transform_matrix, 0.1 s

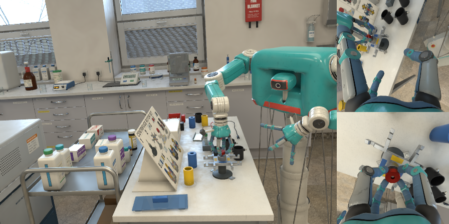R 508 5 116, 0 0 -100, -83 -56 0, 32, tips 0 -22 123, 23 0 123, 0 23 123, -23 0 123. L 370 179 160, 25 -72 -65, -94 -34 1, 65, tips 0 39 123, 95 0 110, 0 -39 123, -96 0 109. Base. Camera 1330 990 679, -48 -83 -28, -85 52 -8
right matrix: 0.562 -0.827 0.002 0.508 -0.827 -0.562 -0.004 0.005 0.005 0.001 -1.000 0.116; gripper: 0.032; thumb: 0.000 -0.022 0.123; index: 0.023 0.000 0.123; middle: 0.000 0.023 0.123; ring: -0.023 0.000 0.123
left matrix: 0.225 -0.941 0.254 0.370 -0.606 -0.339 -0.719 0.179 0.763 0.007 -0.647 0.160; gripper: 0.065; thumb: 0.000 0.039 0.123; index: 0.095 0.000 0.110; middle: 0.000 -0.039 0.123; ring: -0.096 0.000 0.109
base: 0.000 0.000 0.000

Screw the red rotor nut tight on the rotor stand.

right matrix: 0.639 -0.769 0.002 0.509 -0.769 -0.639 -0.004 0.005 0.004 0.001 -1.000 0.116; gripper: 0.025; thumb: 0.000 -0.018 0.123; index: 0.019 0.000 0.123; middle: 0.000 0.019 0.123; ring: -0.019 0.000 0.123
left matrix: 0.224 -0.941 0.255 0.370 -0.607 -0.339 -0.719 0.179 0.763 0.007 -0.647 0.160; index: 0.097 0.000 0.108
